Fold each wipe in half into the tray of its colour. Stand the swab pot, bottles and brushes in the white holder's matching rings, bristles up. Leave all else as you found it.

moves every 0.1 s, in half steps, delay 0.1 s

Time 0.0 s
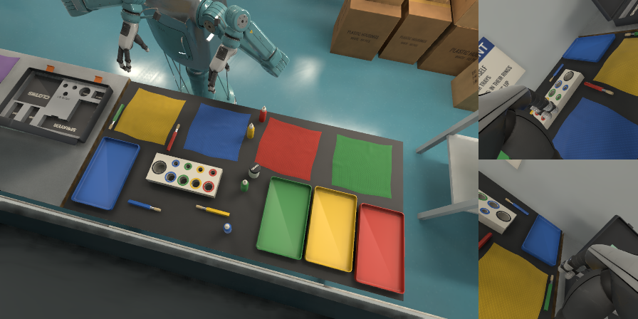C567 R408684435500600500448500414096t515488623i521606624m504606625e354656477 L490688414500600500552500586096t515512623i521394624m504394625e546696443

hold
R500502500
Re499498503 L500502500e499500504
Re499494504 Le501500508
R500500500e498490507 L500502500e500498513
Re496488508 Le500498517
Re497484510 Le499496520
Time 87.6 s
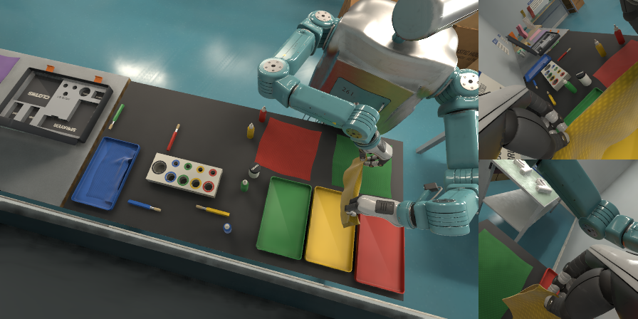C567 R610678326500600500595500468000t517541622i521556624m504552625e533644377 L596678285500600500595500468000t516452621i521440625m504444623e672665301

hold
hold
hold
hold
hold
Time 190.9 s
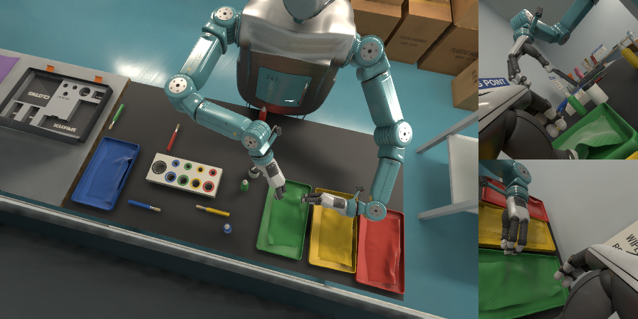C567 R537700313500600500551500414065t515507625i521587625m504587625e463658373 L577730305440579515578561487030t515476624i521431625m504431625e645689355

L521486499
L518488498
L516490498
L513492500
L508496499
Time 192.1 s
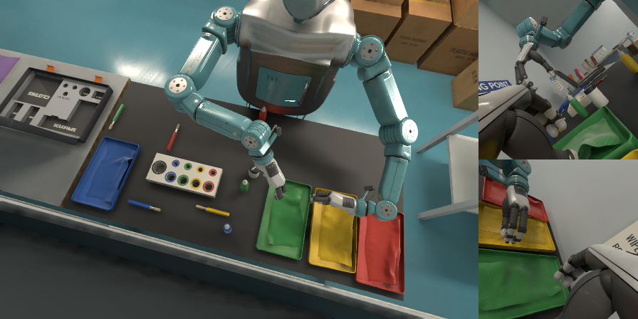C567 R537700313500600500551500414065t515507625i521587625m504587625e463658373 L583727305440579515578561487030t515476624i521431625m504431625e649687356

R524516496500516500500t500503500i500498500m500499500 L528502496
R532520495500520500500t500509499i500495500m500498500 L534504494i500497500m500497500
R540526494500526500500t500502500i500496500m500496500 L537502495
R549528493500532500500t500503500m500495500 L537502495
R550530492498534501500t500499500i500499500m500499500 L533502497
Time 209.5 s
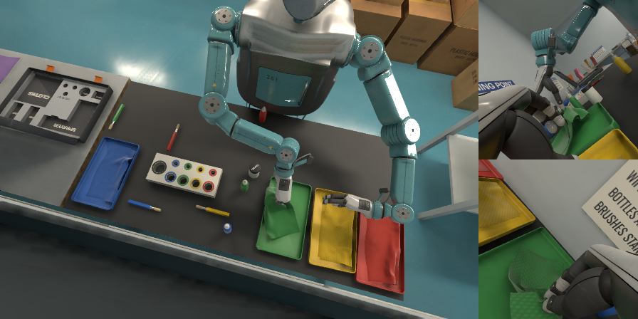C567 R548724306500600500489500401000t516538626i520550626m505549627e488673369 L597728303440579515578561487045t515483624i521423626m504423625e650686355

L477502489500496494500t500488500i500512500m500512500
L471504485501496491500t500496500i500502500m500501500
L463506480500494489500t500501500i500502500m500501500e486490486
L456506478499494485500t500497500i500503500m500504500e484488485
L453506477499494485500t500496499i500506499m500504499
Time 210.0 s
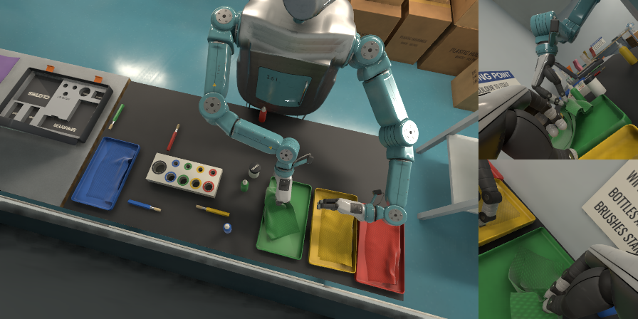C567 R548725306500600500489500401000t516538626i520550626m505549627e488673369 L589729299446583513583555491029t515475624i521432626m504430625e647685353

L451504475499492485500t500499500i500503500m500502500
L452506475501492485500t500499500i500501500m500501500
L453506477501492485500t500494499i500504499m500502500
L451508477500494487500t500499500i500500499m500502500
L450508480500494487500t500498500i500502500
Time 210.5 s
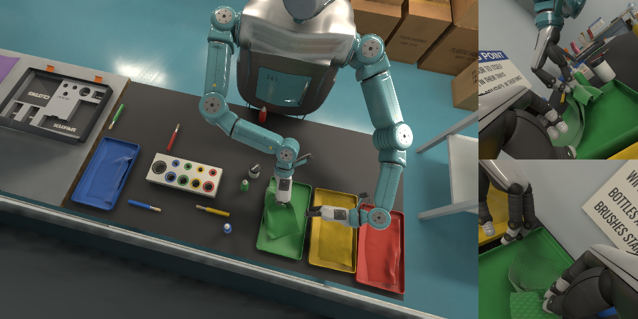C567 R548725306500600500489500401000t516538626i520550626m505549627e488673369 L577731292457590511590543496018t515469624i521438625m504435625e640683348

L452512486500494487500t500502501i500498501
L452518492498494490500
L456520497500496494500
L461520499500498494500i500499500
L468520499499498496500
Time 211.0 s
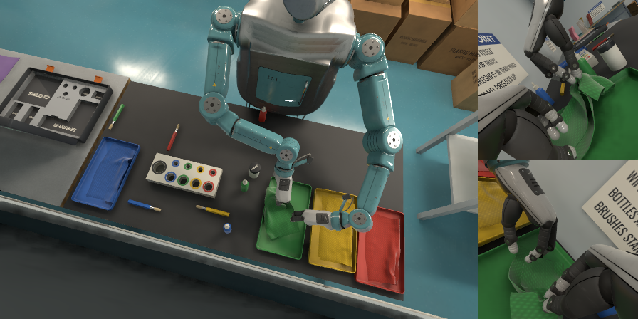C567 R548724306500600500489500401000t516538626i520550626m505549627e488673369 L565735289465593509594535500020t515471624i521436625m504436625e630683345

L477522500499498496500
L485524501
L492520501
L494516500
Rt501521492 L496510499
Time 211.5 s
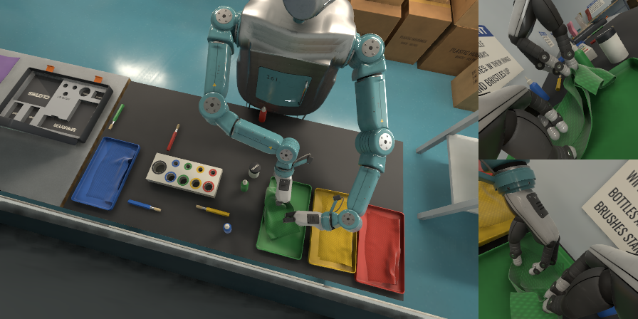C567 R548724306500600500489500401000t516538626i520550626m505549627e488673369 L560741289467594509594533501019t515470624i521436625m504436625e624685345

L498508501
hold
hold
Lt499503501
Lt499504501
hold
Lt499505501
hold
Lt499506501
hold
hold
Lt498506501
Lt498507501
hold
hold
hold
Lt499507501
hold
hold
Lt499508502
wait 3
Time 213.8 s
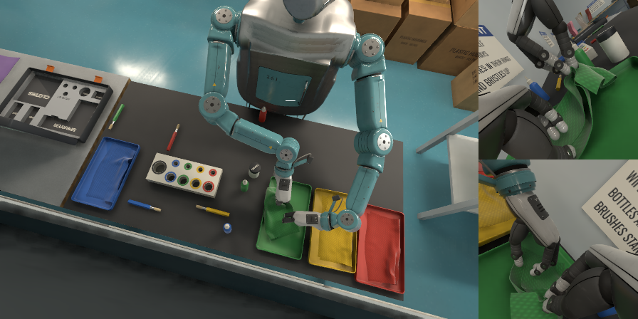C567 R548724307500600500489500401000t516538626i520550625m505548627e488673369 L560741289467594508594533501019t515470624i521436625m504436625e623685345

hold
hold
hold
hold
Lt499508501
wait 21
Lt500507501
hold
hold
hold
hold
hold
Lt500506501
hold
hold
hold
hold
hold
hold
hold
hold
L501506502
L502504499500498500500
L503506497500496500500
L504506492500494500500
L504506488498492501500t499505501
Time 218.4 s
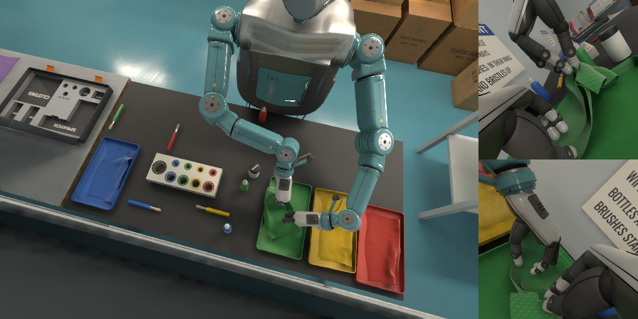C567 R548724306500600500489500401000t516538626i520550625m505548627e488673369 L560740289467594508594533502021t516472624i521436625m504436625e624685345

L503506484498490501500t498505501
L504506482498488501500
L503506480497488499500t497504501
L503506480497488499500t497503501e504496499
L503506480497488499500e504496499
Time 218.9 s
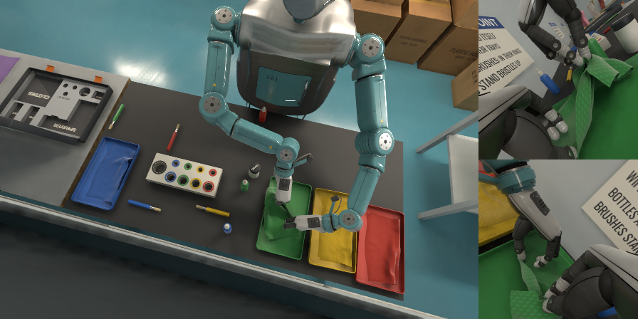C567 R548724306500600500489500401000t516538626i520550625m505548627e488673369 L560740283466594502594533511021t516472625i521436625m504436625e625684345

L506506481498488501500e503500501
L505506483498490501500t498503501
L502506489498492501500
L502506493t498503500
hold
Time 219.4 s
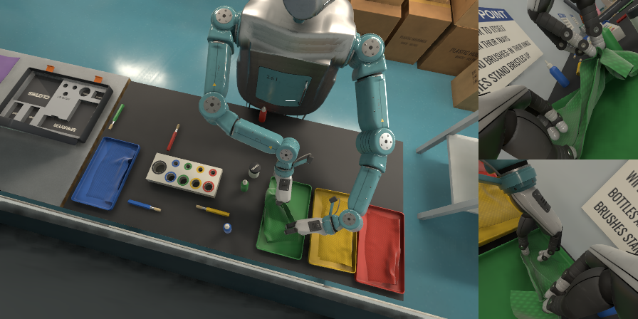C567 R548724306500600500489500401000t516538626i520550625m505548627e488673369 L560740280466594498592534518020t515471625i521436625m504436625e625684345

hold
hold
hold
hold
hold
hold
hold
hold
hold
hold
hold
hold
hold
hold
Lt499503500
hold
hold
hold
hold
hold
hold
hold
hold
hold
hold
hold
hold
hold
Lt500503501
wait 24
L501506497500498500500
L502504495497496499500
L501504491497494499500
L502506487498494501500
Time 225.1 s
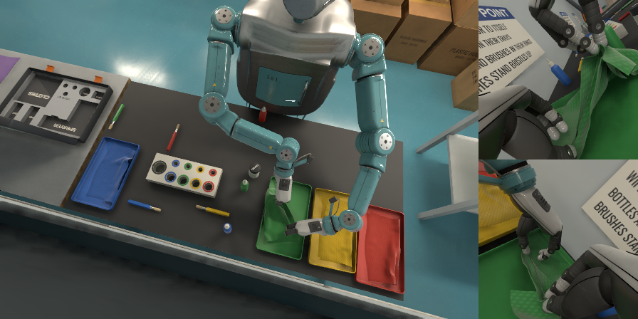C567 R548724306500600500489500401000t516538626i520550625m505548627e488673369 L561740279466594497592534519020t516471624i521436625m504436625e625684345

L502504482498492501500
L502504482498492501500
L503504484498492501500t497503501
L501504485497492499500
L502504487497492499500
